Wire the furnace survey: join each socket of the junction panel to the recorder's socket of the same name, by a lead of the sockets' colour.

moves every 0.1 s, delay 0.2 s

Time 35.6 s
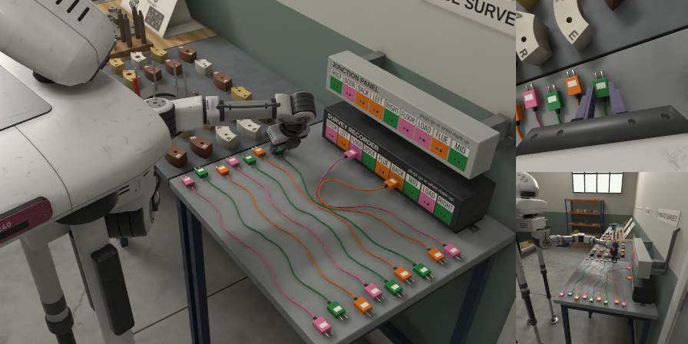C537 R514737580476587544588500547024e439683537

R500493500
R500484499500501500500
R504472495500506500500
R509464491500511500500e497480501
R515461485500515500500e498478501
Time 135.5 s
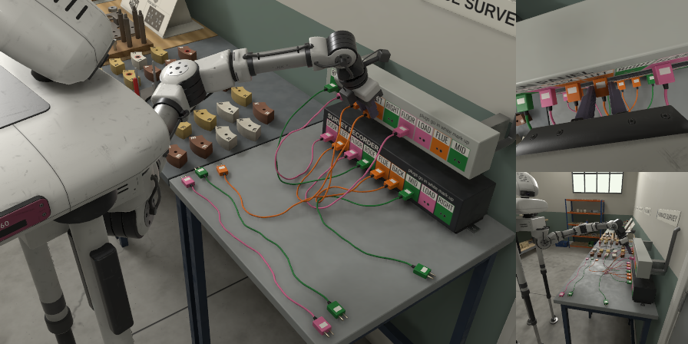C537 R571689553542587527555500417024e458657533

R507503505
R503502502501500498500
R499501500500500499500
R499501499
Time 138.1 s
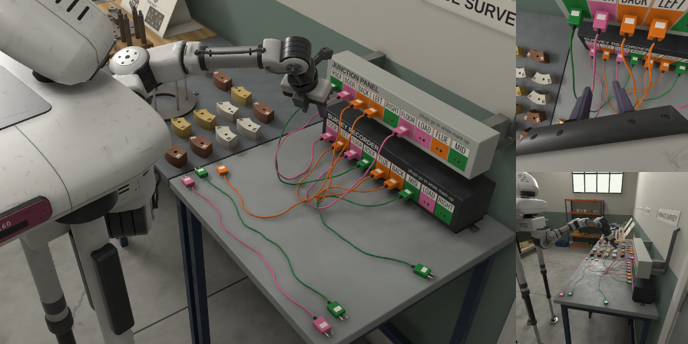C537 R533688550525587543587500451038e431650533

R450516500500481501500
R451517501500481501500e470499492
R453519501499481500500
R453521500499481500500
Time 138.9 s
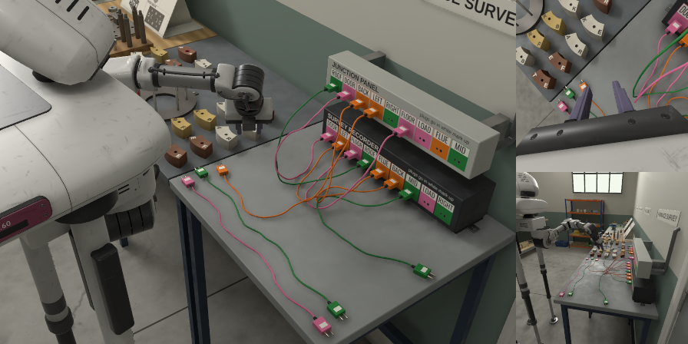C537 R492704552498587550600500505038e404652528

R459531500500481500500
R462532501500481500500
R465533500500482501500e486513495
R470532500500483501500e488511496
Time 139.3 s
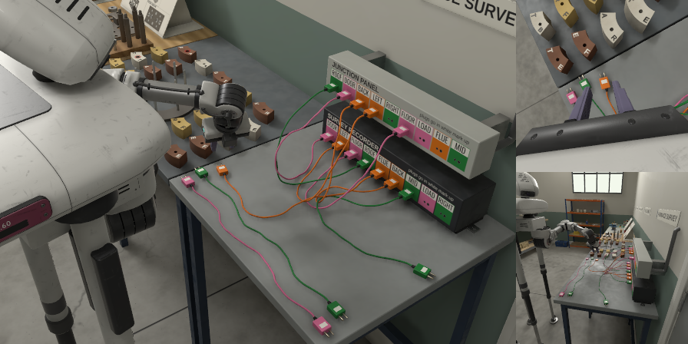C537 R474716552484587547595499532038e394657525

R480525500500488500500
R489517500499492500500
R495509500
R499503500500499500500
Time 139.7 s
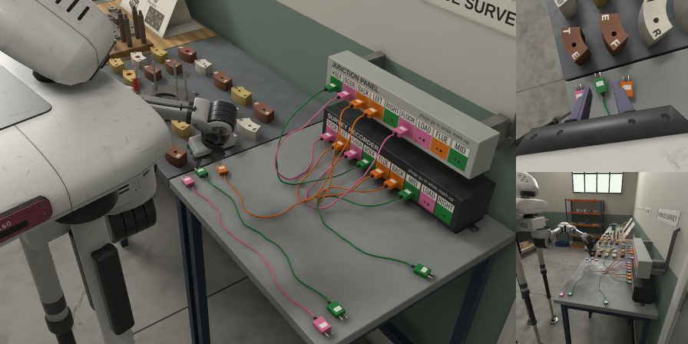C537 R463728552474586543586500552038e389662523

hold
hold
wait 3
R499507502500499500500
R497514503500498500500
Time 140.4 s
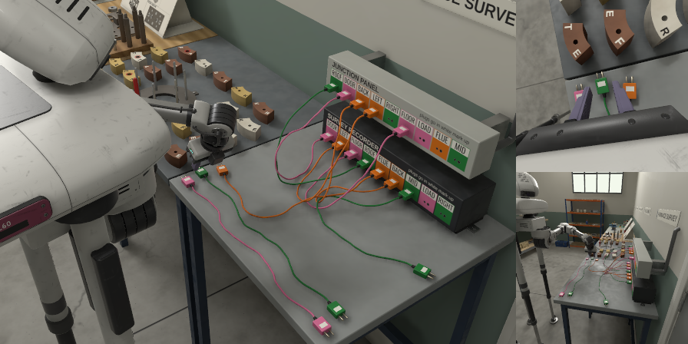C537 R463729552473587542584500554038e389664523

R498517502
R499516501
R500510500
hold
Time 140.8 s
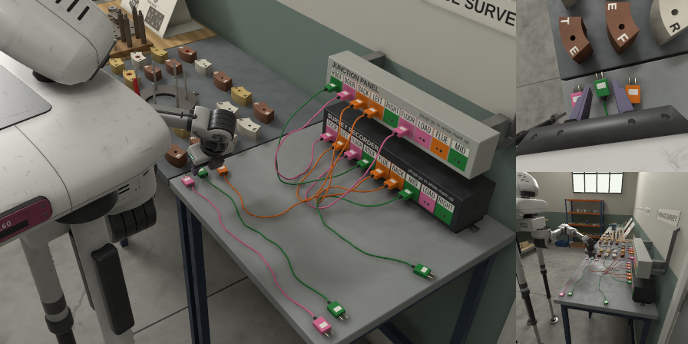C537 R462735553472587542583500555038e389667524

R500501500
R500501500500500500462
hold
hold
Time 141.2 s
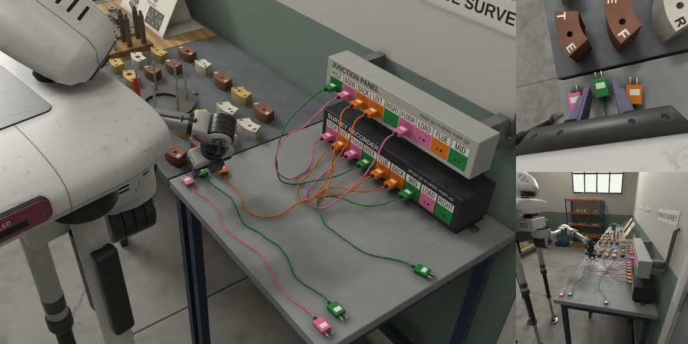C537 R462737553472587542583500555038e389668524

hold
hold
hold
hold
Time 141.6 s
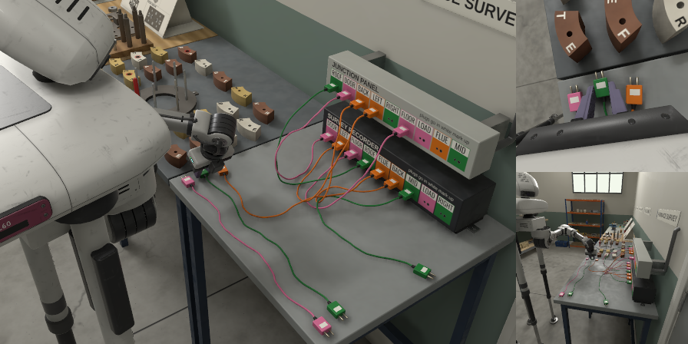C537 R462737553472587542583500555024e389668524

hold
R500493500e499492499
R501483499
R508470497500504500500
R517461493500508500500
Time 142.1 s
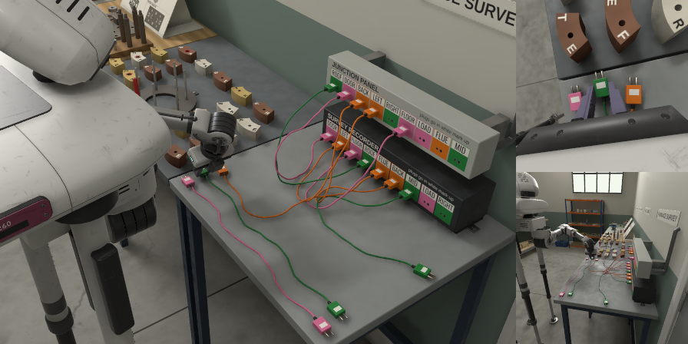C537 R462734553473587542583500555024e389666524

R527458488500512500500e513479504
R534460484500514500500e520479507
R539465480500515500500e524480509
R542469477500516500500e528483510
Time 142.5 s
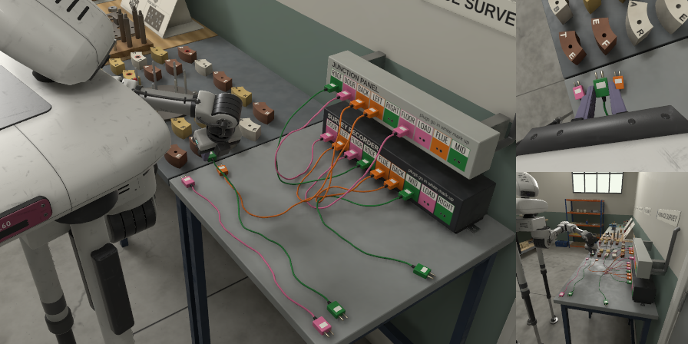C537 R470719549478587545590500543024e392660524

R543473474500516500500e532485510
R544477471499515500500e535488511
R544481469499515500500e539489510
R545484468500516500500e540490509
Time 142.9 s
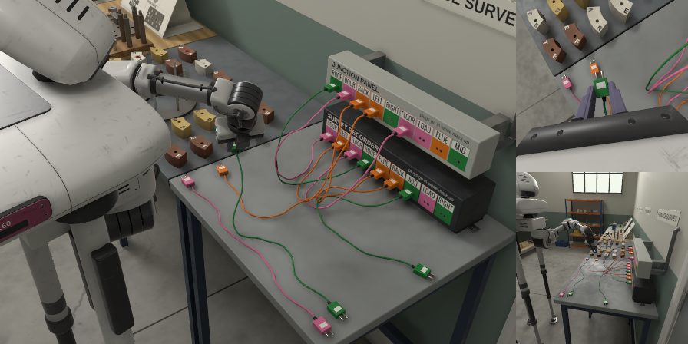C537 R488706539489587549598500522024e404652528

R544487466500516500500e542490507
R544489465500515499500
R544491464500515499500
R544493463500515500500e546494502
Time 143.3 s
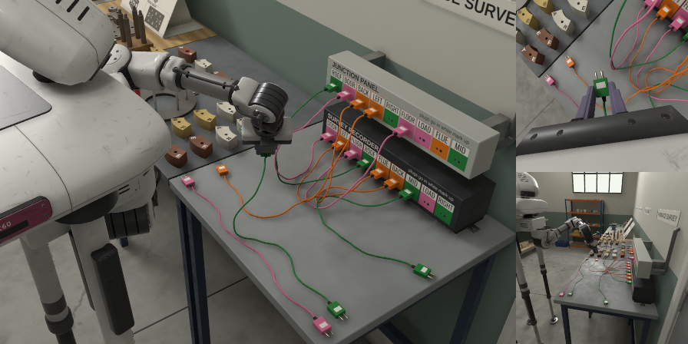C537 R506699524500587550600500499024e421648531

R544494463500516500500e547493498
R544496463499516500500e546495496
R545498463499515500500e546498495
R546500465500515500500e546500493
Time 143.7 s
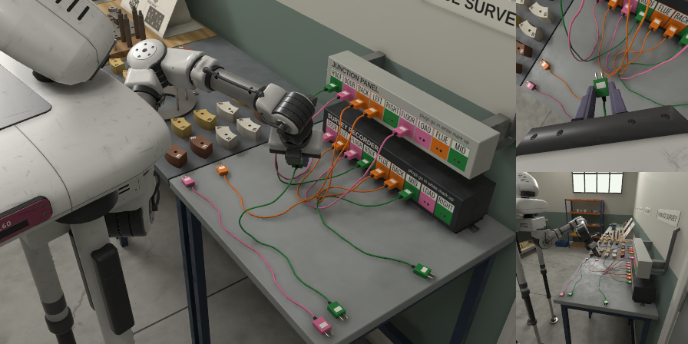C537 R527696506513587548596500474024e446644531

R548503469500516499500e544503491
R550507473500516499500e542506490
R551512479500515499500e539510490
R552517485500515499500e535512490
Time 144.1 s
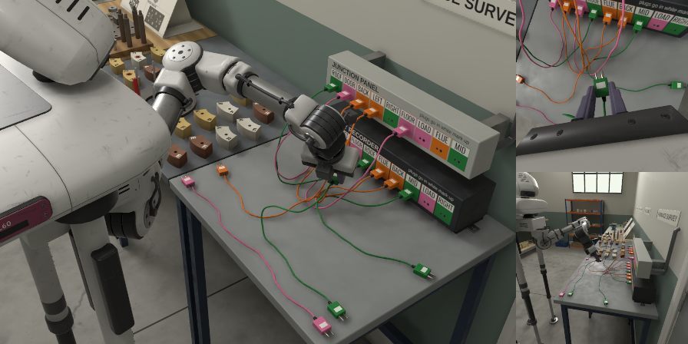C537 R544697494522587544589500455024e461644528

R551522492500516500500
R550526498500516500500
R549530503500516499500
R547533506500516499500e518524496
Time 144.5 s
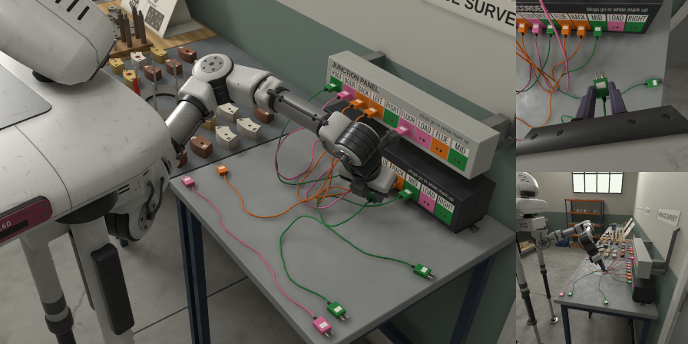C537 R566705487531587538577501436024e477649523

R545535508500515499500e517523495
R543535510500514499500e517524494
R541534513500510500500
R537530514500505500500
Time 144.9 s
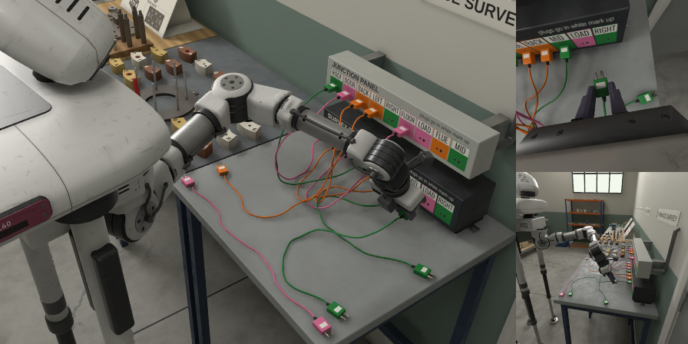C537 R586719489539587530561500421024e486659521

R528519513
R517508512
R508502508500500499500
hold
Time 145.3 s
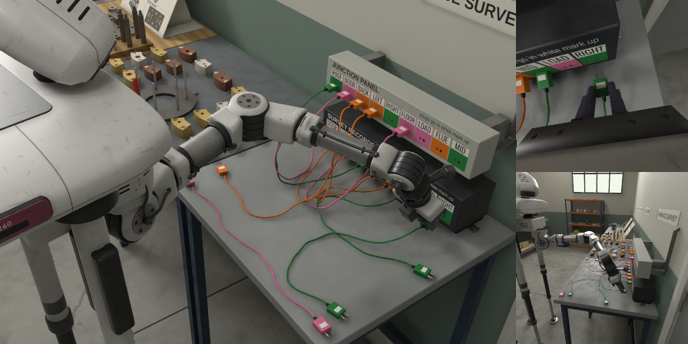C537 R600729493541587527555500417024e494669516

hold
hold
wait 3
R501500503
R503500505
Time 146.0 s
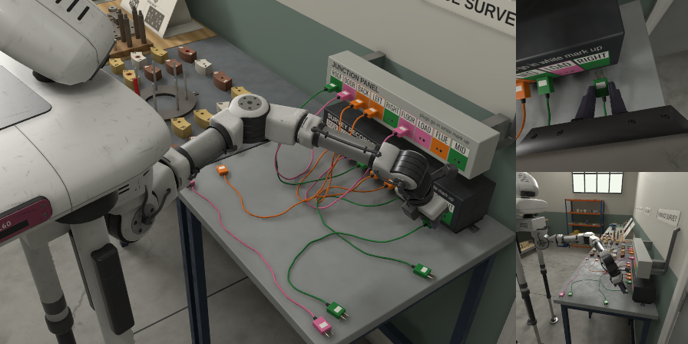C537 R601729495542587527555500417024e495670516

R506500506
R508500505e505499496
R509500506e504498496
R509501506
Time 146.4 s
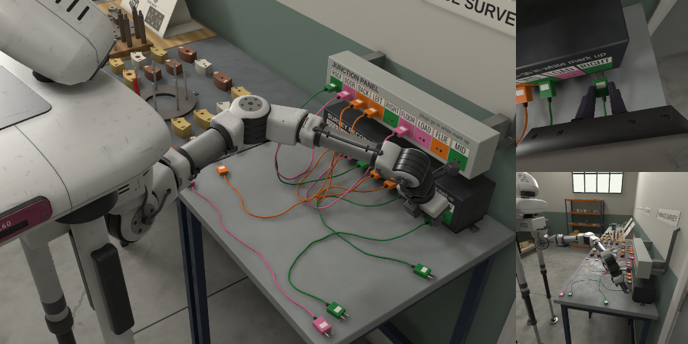C537 R603729497542587527555500417024e495670515

R508502507501500499500
R508502507
R509502507501500499500
R508503506
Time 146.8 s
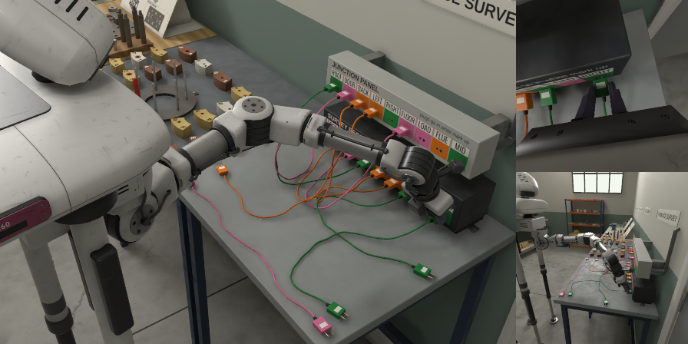C537 R606729498542587527555500416024e497670514

R507503506501500498500
hold
R502501503500500499500
R499500500500500500500
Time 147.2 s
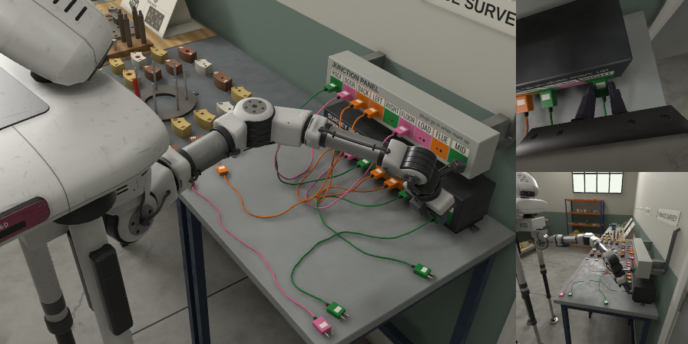C537 R606729499541587527555500417024e498671513

R498500499
hold
hold
R498500500500500500514
hold
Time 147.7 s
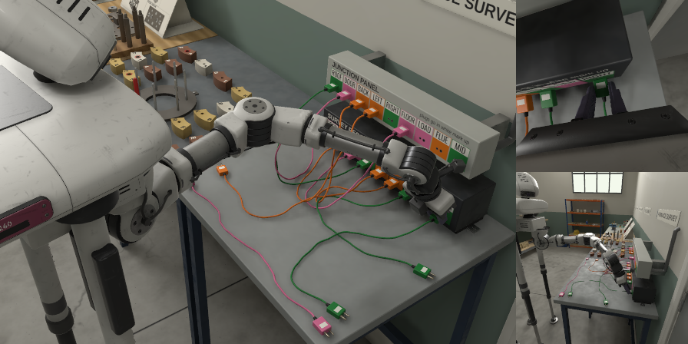C537 R606729499542587527555500417024e497670514

hold
hold
hold
hold
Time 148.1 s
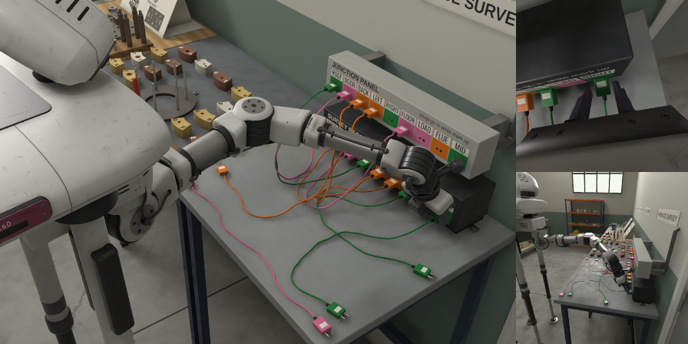C537 R606729499542587527555500417038e497670514

R497494497
R492486494500499500500
R480478491500495500500e491483506
R468473488500490500500e486476508
R458472487500487500500e482475510
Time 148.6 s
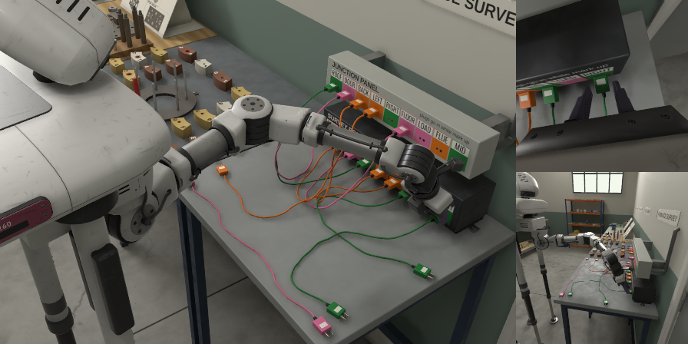C537 R604727497542587527555500417038e496669514

R452473487499485500500e479478511
R449476488499485501500e479479510
R448477489500485501500e480480508
R448478491500484501500e479479507
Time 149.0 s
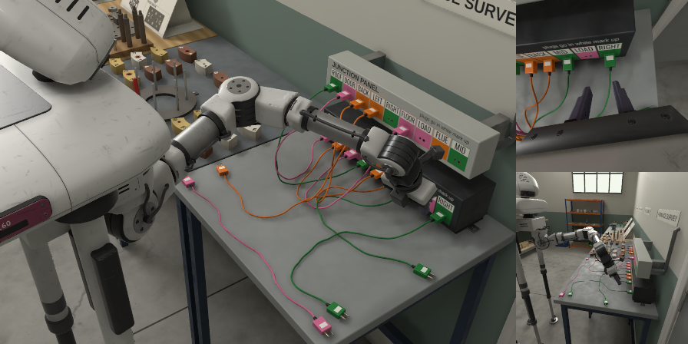C537 R585714492536587535571499430038e486657520

R446480494500484500500
R445484499500484500500
R444490505500484501500e471490511
R444498512499484501500e466492512
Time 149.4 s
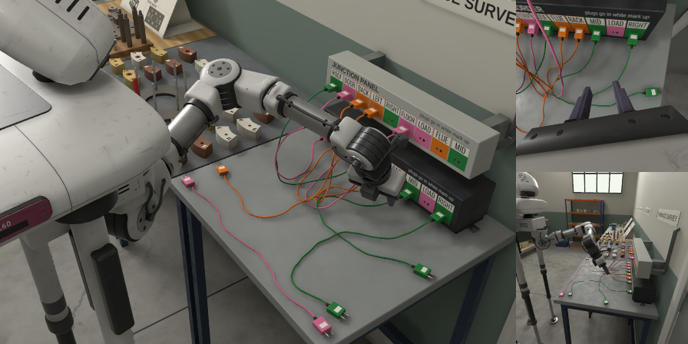C537 R563705489527586542585499447038e476650524

R445503517499484501500e462495513
R445507521500484501500e460499513
R446509523500484501500e458502512
R447510524500484500500e455503510
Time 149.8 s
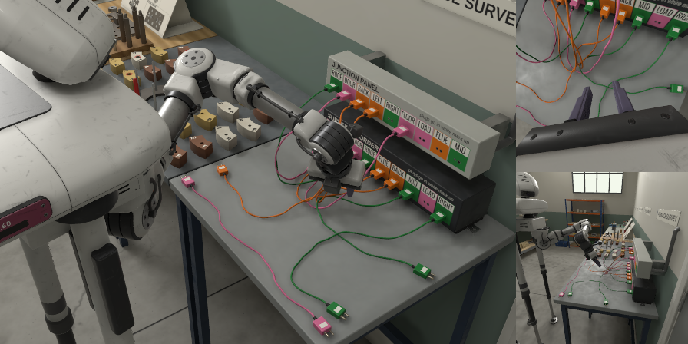C537 R542704494518587546594499465038e465648528

R447510525500484500500e453504508
R448511525500485501500e451504506
R448512525500485501500e451504502
R449512526500484501500e449506500
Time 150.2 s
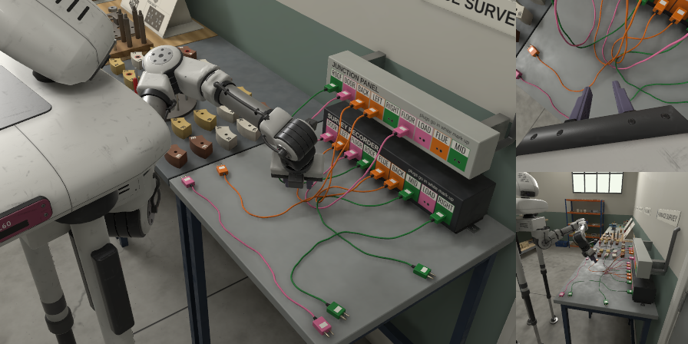C537 R520708505507587549599499487038e446649533

R449512526500484500500e448507496
R450513527500485500500e446505492
R450513527500485501500e449489484
R451514527500485501500e452487481
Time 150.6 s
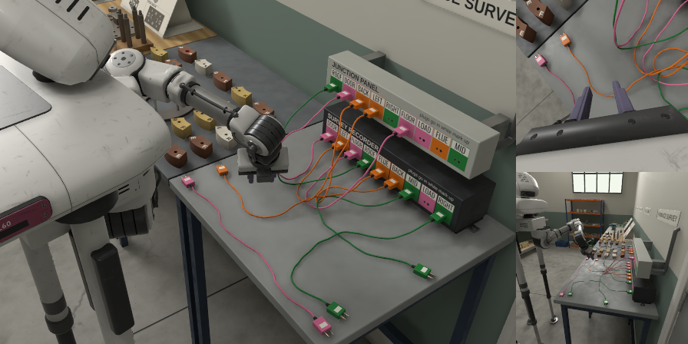C537 R498713516496587550600500509038e424651533

R451514527500485500500e452496480
R452515527500485500500e455506481
R452517528500485500500e459509480
R455518527500485501500e465508482
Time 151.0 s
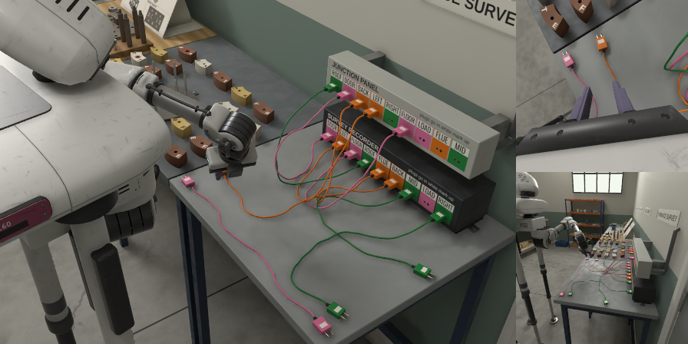C537 R478719528485587547595500531038e402649526

R460518524500486500500e472509484
R471515518501490500500e481508489
R482512511501495500500e489506493
R493507504500498500500
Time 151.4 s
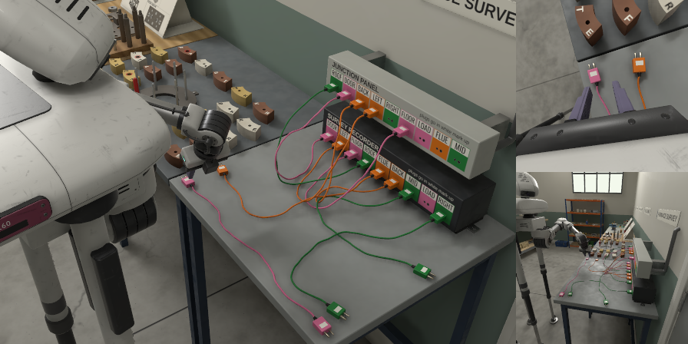C537 R457727540474587542585500553038e384654518

R498502501
hold
hold
hold
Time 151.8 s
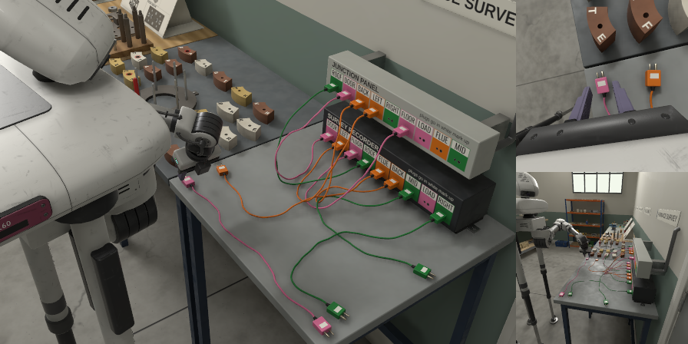C537 R454729542473587542583500555038e383654517

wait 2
R499507502
R498514504
R498517503
R499516501
R499510500
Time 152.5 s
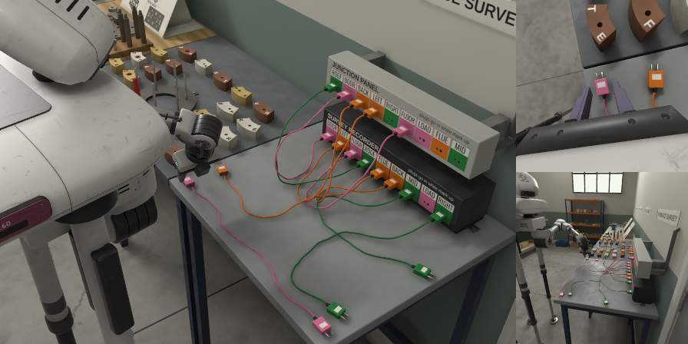C537 R454732543473587542583500555038e383656517

R500504500
hold
R500500500500500501462
hold
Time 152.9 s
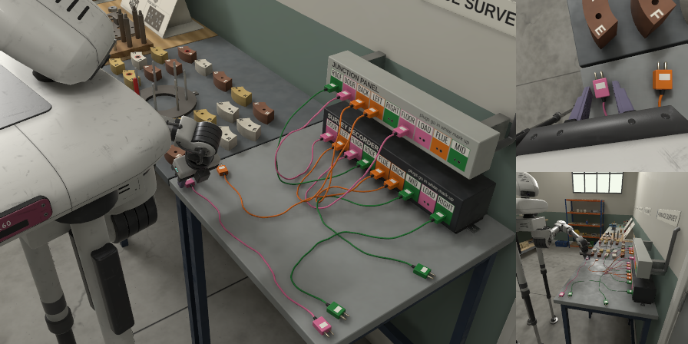C537 R454737543473587542583500555038e383659518

hold
hold
hold
hold
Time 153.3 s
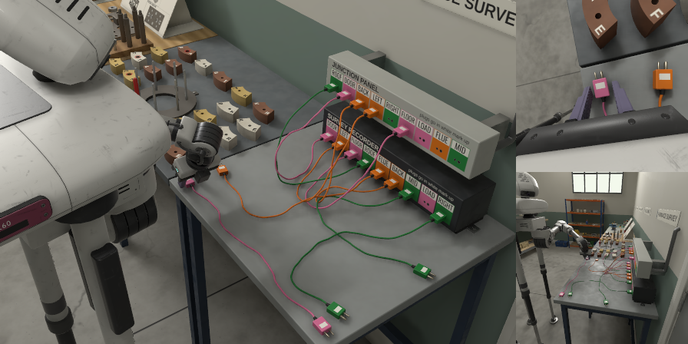C537 R454737543472587542583501555030e384659518

hold
hold
R500493500
R502484499e499488497
R510472497500505500500e502482497
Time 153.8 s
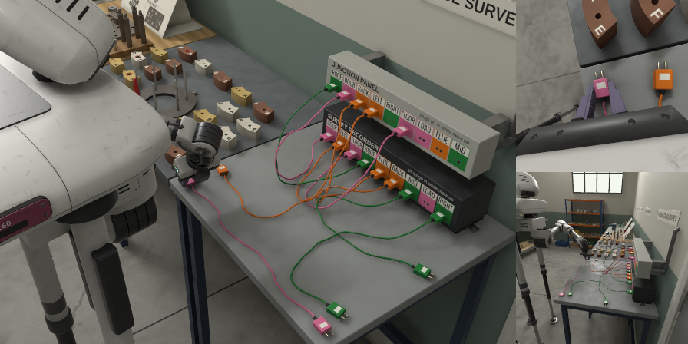C537 R454737543472587542583501555024e384659518

R519464493500510500500e505479498
R529461489500514500500e511480502
R536462486500515500500e518481506
R541465484500516500500e524483510
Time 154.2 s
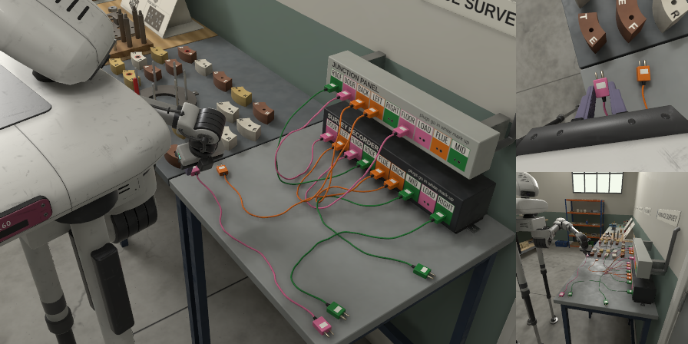C537 R459724541476587544588500547024e385652517

R544469482500516500500e528485512
R546472481500516500500e532487514
R547475480499516500500e534488513
R548479478499517500500e538488512
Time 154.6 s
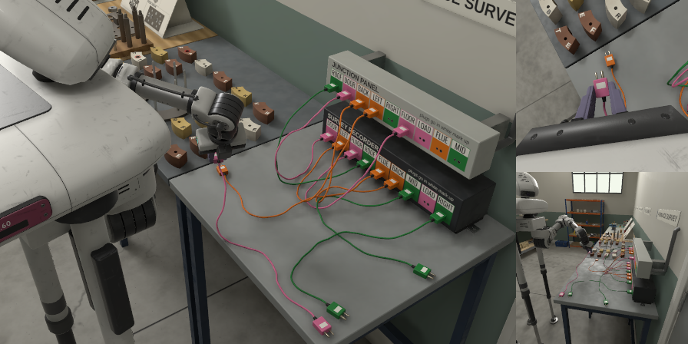C537 R476710534487586549597500525024e394645521

R548482476500517500500
R548485475500516499500
R549488474500516499500
R549491472500516500500e549509514
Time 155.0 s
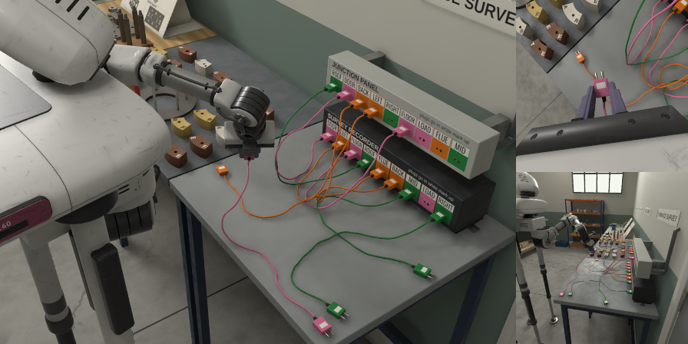C537 R496701524499587550600501500024e411640526

R549493471500516500500e550512512
R548496470500516500500e548506507
R547497469500516499500e547499500
R547498468500516499500e546499497
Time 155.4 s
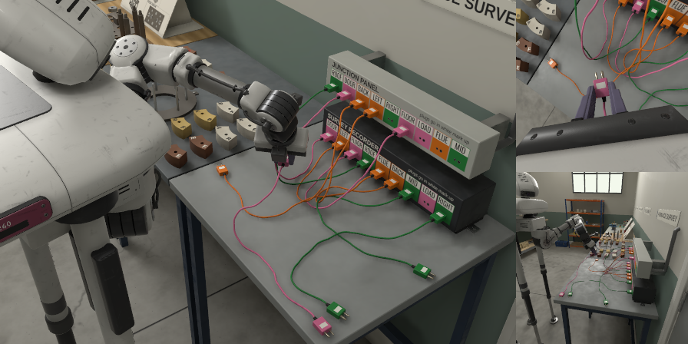C537 R517697511511587548597501477024e431642531

R548499468500517500500e545500495
R549502471499517500500e544503493
R550504474499516499500e542505492
R551509482500516499500e538510493
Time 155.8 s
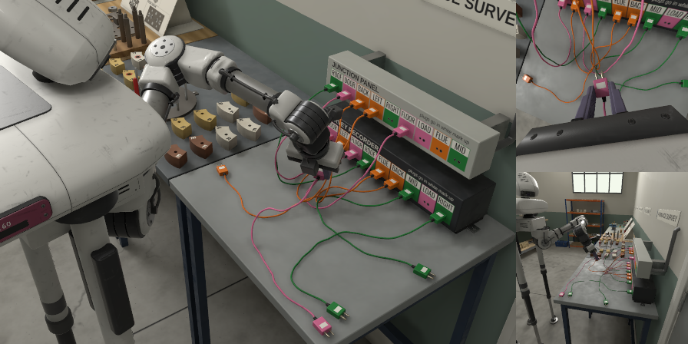C537 R537696498522587544589501454024e452642529

R552515490500516500500e534514494
R551522499500517500500e527520497
R548527506500517499500e520523500
R544531513500516499500e516526501
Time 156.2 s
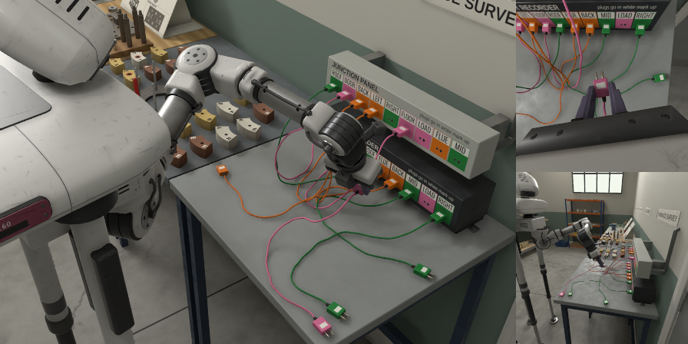C537 R559701490531587537576501435024e469645526

R540534517500515499500e512527502
R537537521500512500500e513527500
R535537522500507500500e514525498
R532536523500503499500e516526496
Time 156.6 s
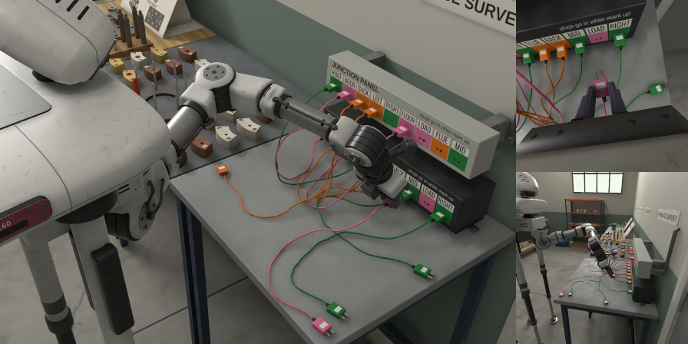C537 R579717496540587528558500418024e478658525

R529531523500501499500e515523495
R523520519e512516495
R516509514e508508496
R508502508
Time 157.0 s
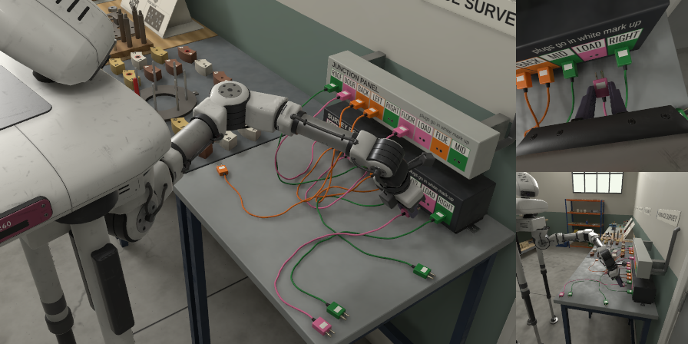C537 R591729503541587527555500417024e484666523

hold
hold
hold
hold
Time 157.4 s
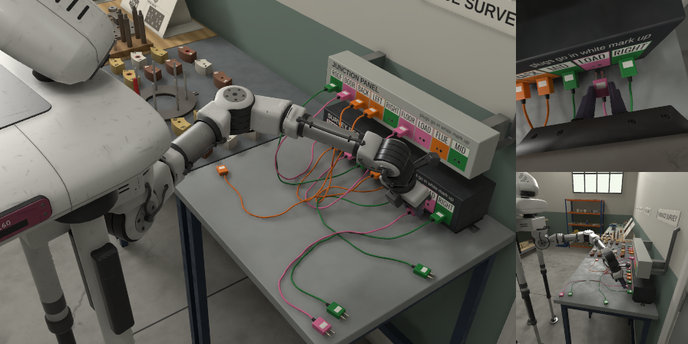C537 R594730506541587527555500417024e486668522

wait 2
R501499502
R503498504
R506498504
R508500504
R508501506
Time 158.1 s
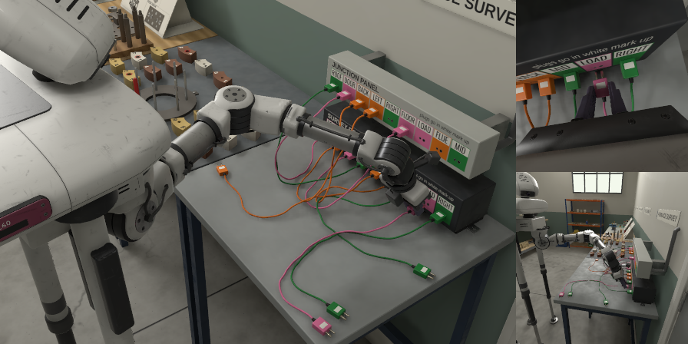C537 R595729507541587527555500417024e486668522

R508501506501500499500
R509501507
R509501507
R509502507501500499500
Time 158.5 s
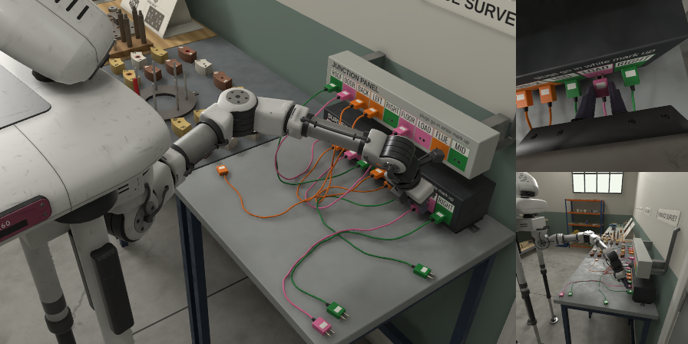C537 R598729508541587527555500417024e488669521

R509502507
R507502506501500498500
R506502505
R502501502500500499500e500497500
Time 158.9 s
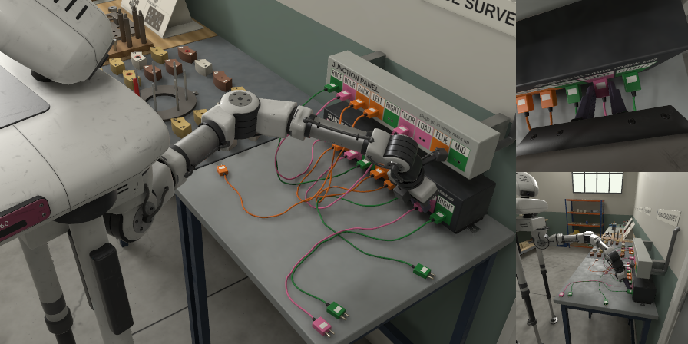C537 R599729509541587527555500417024e489670520

R498500500500500500500
R498499499
R498499499
hold
